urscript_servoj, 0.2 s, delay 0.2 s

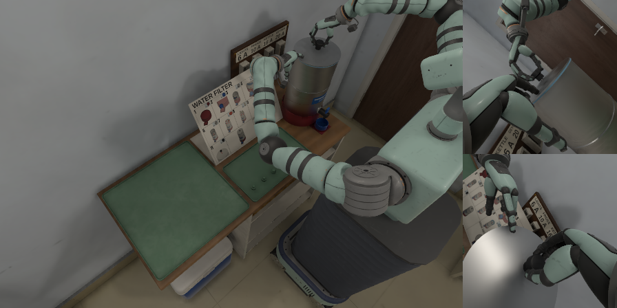R joints 98 77 -79 104 110 -69 48, 523 -216 1191, -1 -1 -100, 92 40 -1, 24, tips 13 21 104, 18 57 105, 3 58 105. L joints 64 14 -26 69 115 -73 -29, 533 -100 1137, 3 -58 -81, -3 81 -58, 58, tips 12 11 103, 13 -85 105, 6 -36 62. Torso joints 323. Base. Camera 31 680 1870, 41 -37 -83, -67 -75 0
servoj([1.7069, 1.3360, -1.3823, 1.8150, 1.9178, -1.2021, 0.8417]) # right
rq_move(179) # right
set_thumb([0.013, 0.021, 0.104]) # right
set_index([0.018, 0.057, 0.105]) # right
set_middle([0.003, 0.058, 0.105]) # right
servoj([1.1186, 0.2473, -0.4583, 1.2027, 2.0042, -1.2793, -0.5011]) # left
rq_move(70) # left
set_thumb([0.012, 0.011, 0.103]) # left
set_index([0.013, -0.085, 0.105]) # left
set_middle([0.006, -0.036, 0.062]) # left
set_torso([0.323])
set_base([0.000, 0.000, 0.0000])

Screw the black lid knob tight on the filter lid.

servoj([1.9279, 1.2132, -1.6149, 1.8662, 1.8007, -1.5590, 1.8578]) # right
rq_move(225) # right
set_thumb([0.015, 0.035, 0.101]) # right
set_index([0.017, 0.048, 0.103]) # right
set_middle([0.004, 0.053, 0.103]) # right
servoj([1.1203, 0.2462, -0.4640, 1.1974, 2.0002, -1.2832, -0.5003]) # left
rq_move(117) # left
set_index([0.014, -0.074, 0.107]) # left
set_middle([0.006, -0.036, 0.061]) # left
set_base([0.000, 0.000, -0.0002])
